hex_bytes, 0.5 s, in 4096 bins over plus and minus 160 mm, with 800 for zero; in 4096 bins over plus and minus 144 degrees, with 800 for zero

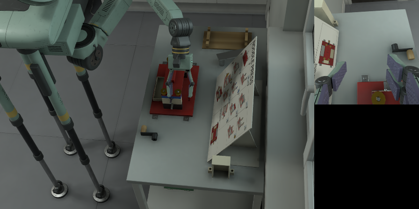R -61 1384 1079, -8 80 -60, -98 5 19, 66. Base. Camera 1560, -9 80 59, 99 11 0

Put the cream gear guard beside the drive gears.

C54604B6F7EA7247F15F4800800800
